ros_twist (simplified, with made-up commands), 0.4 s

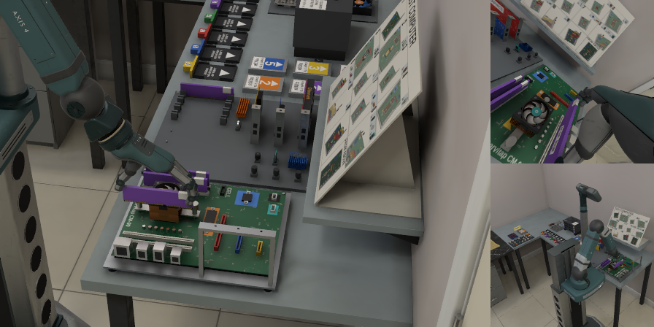R 39 477 120, -3 0 -100, 2 100 0, 96, tips 15 -24 116, 22 120 115, 4 113 119. Base. Camera 1119 808 1040, -79 -12 -60, -17 99 2

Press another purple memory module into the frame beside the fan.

twist: {linear: {x: 0.000, y: 0.000, z: 0.000}, angular: {x: 0.00, y: 0.00, z: 0.00}}
gripper: {position: 0.096}
thumb: {thumb_x: 0.000, thumb_y: 0.000, thumb_z: 0.000}
index: {index_x: 0.000, index_y: 0.000, index_z: 0.000}
middle: {middle_x: 0.000, middle_y: 0.000, middle_z: 0.000}
cmd_vel: {linear: {x: 0.031, y: 0.000}, angular: {z: 0.000}}
